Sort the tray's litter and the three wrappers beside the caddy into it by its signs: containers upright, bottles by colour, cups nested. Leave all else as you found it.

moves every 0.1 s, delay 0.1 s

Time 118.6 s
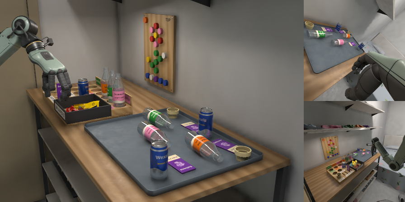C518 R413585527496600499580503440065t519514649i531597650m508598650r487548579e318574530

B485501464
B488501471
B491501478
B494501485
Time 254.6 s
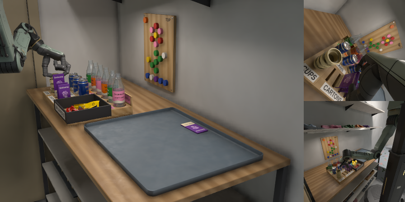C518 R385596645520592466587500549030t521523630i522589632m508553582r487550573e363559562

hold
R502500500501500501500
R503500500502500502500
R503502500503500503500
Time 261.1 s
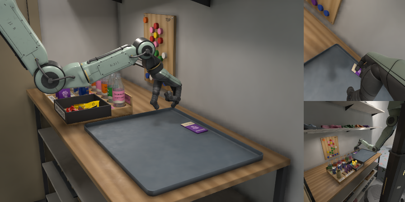C518 R519608557494599491584510553038t519517639i520596640m508553589r487549579e419564519

R541520481504500500500
R536520483503499500500
R528519486502500499500
R519516490501500499500
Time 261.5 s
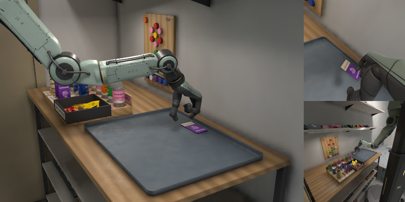C518 R535617549493600495584509554038t519517639i520596640m508553589r487549579e432556517

R509508496501500499500
R502502500
hold
hold
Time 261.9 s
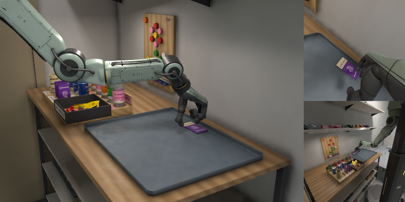C518 R538620548493600496584508554038t519517639i520596640m508553589r487549579e434555516

hold
hold
R501500501
hold
hold
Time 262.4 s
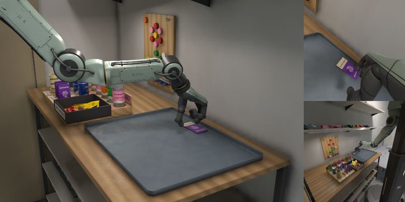C518 R538620548494600496584507554038t519517639i520596640m508553589r487549579e434555516

R500500501
hold
R500500500
R500504499
R500511499499500501500
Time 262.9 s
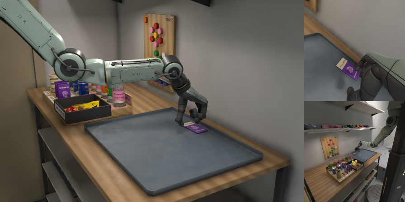C518 R538621548493600496584508554038t519517639i520596640m508553589r487549579e434555516

R499514499
R500511500
R500508500
R500506500
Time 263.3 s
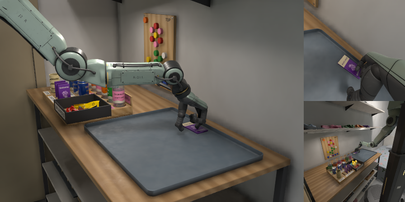C518 R538625548493600495584509554038t519517639i520595640m508553589r487549579e435554517

hold
R499504500
R496504498
R491504495
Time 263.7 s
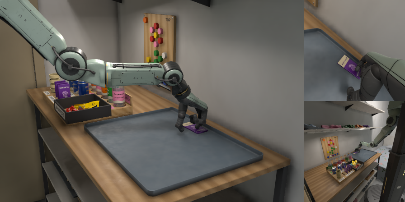C518 R538625548494600496584508554038t519517639i520596640m508553589r487549579e435554516

R487504493i500501501
R485504492i500501501
R486504492
R487504493
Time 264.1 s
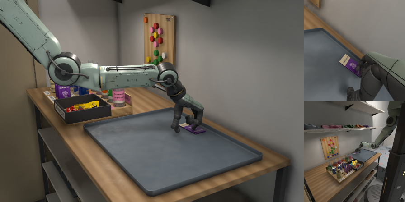C518 R533625545494600496584507554039t519517639i520597640m508553589r487549579e429559515

R490504495
Ri500499501
R498499498
R500489499500500501500i500498500
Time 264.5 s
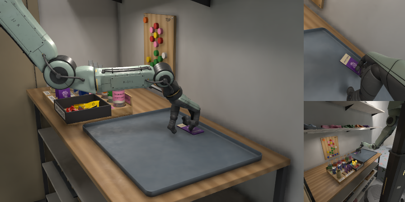C518 R530625544494600496584508554039t520517639i520597641m508553589r487549579e426560514

R510485502502500500500
R521488505504500498500
R526494506505500498500
R525497507505500498500
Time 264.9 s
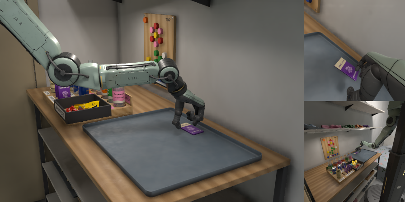C518 R539620546496600502584503554038t520517639i520595640m508553589r487549579e433556514

R517499505503501498500
hold
R500499500
hold
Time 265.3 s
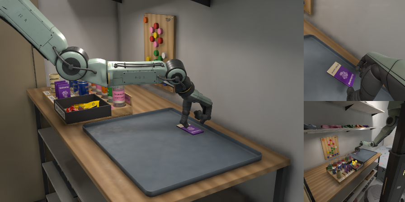C518 R542620547497600504585501553038t520517639i520596640m508553589r487549579e437553514

hold
hold
R492500499498499501500
R483501497496499502500
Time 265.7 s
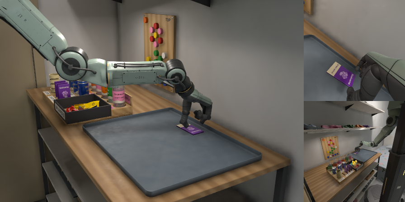C518 R540620547496600501584503554038t520517639i520596640m508553589r487549579e435554514

R479504497495500502500
R481508497496500502500
R489512498497500502500
R497513499
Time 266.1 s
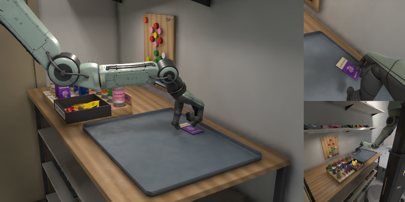C518 R533624545494600496584508554038t520517639i520596640m508553589r487549579e430558515

R499511500
R499507500
hold
hold
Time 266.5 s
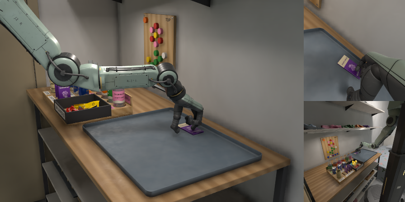C518 R534625545494600496584507554038t520517639i520595640m508553589r487549579e430558515

R495504497i500501501
R491504495
R489504494
R489505494
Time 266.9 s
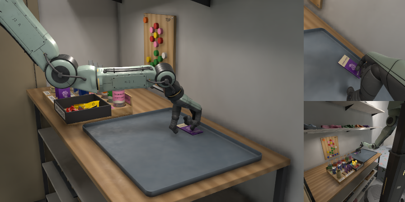C518 R531625544495600497584506554040t519517639i519598640m508553589r487549579e427560514

R492505496i500498500
R496503498
R500495499i500497500
R503487500500500501500i500497500
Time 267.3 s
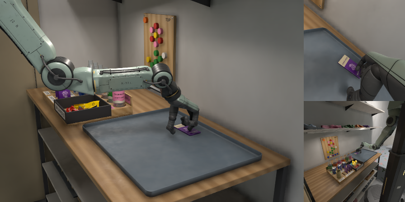C518 R529625543494600496584507554039t520517639i520596640m508553589r487549579e425561513

R514485503502500499500i500499500
R524490506505500498500
R527495507505500498500
R523499506504500498500
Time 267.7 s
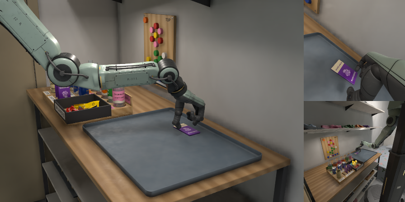C518 R538620545496600502584502554038t520517639i520595640m508553589r487549579e433556514

R513499503503500498500
R503499501
hold
hold
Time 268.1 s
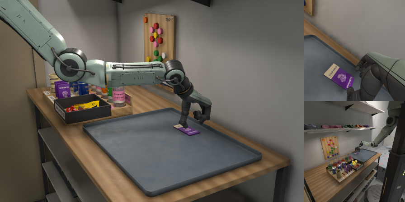C518 R541620546498600504584500554038t520517639i520595640m508553589r487549579e435554514

hold
hold
R500500499
R500500499
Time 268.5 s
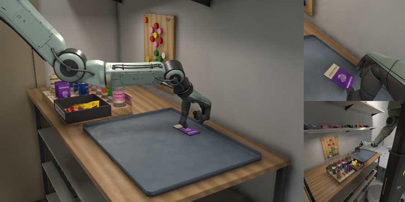C518 R542620546498600504584500554038t520517639i520595640m508553589r487549579e435554513

hold
hold
R499505500
R498509500500501501500
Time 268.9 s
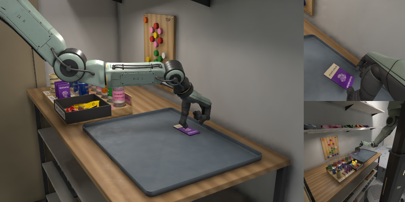C518 R542621546498600504584500554038t520517639i520595640m508553589r487549579e435554513

R498511500
R500511500
R500512500
R500510500
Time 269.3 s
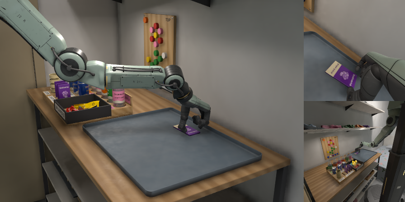C518 R541626546497600504585500553038t520517639i520595640m508553589r487549579e436554514

R500508500
R500505500
R499507500
R500508500t500501497i500499497
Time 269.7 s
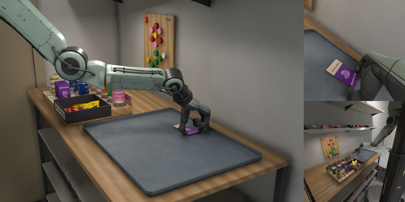C518 R541628546497600504585501553038t520517639i520595640m508553589r487549579e437553514

R500509500t502505492i502496492
R499510501500500499500t502505492i502496492
R499508501t502505494i502495494
R499505500t500502499i500499500
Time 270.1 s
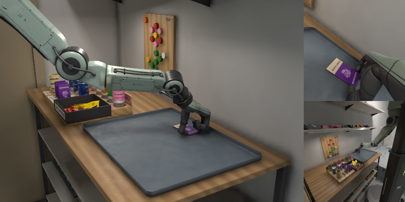C518 R541630546497600504585500553031t522522630i522591631m508553589r487549579e437553514

Rt499501502i500498501m500500499
Rt499502503i500496501m500500497r500500497
R499504500m500500496
Rt500503499i501496498m500500496r500500496
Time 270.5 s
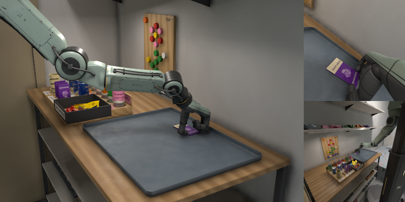C518 R541630546498600504585500553030t522522632i522590633m508553586r487549577e437553514

Rm500500496r500500497
hold
Rt500503500i500497499m500500497r500501497
hold
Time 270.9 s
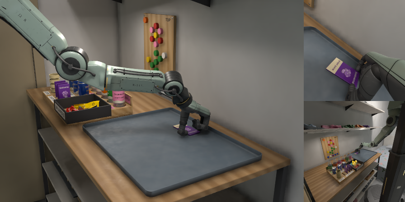C518 R541630546498600504585500553030t522522630i522590631m508553583r487549574e437553514

R499503500
R499500500m500500499
R499496500t500501501i500498500m500500498r500501499
R499492500m500500499
